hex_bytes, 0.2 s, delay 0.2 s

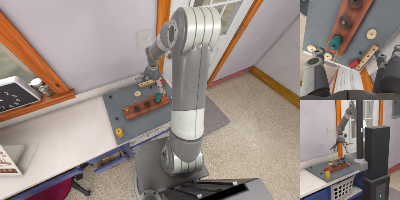R 13 676 597, -3 100 2, -78 -4 62, 152, tips 0 -90 177, 30 124 157, 0 89 179, -30 125 157. Base. Head -15 56. Camera 1661, 0 82 57, 100 0 0

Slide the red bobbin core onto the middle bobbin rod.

7A681481A8147BC9B92F48008437FD80080080080078F7F9800800800800800800800800
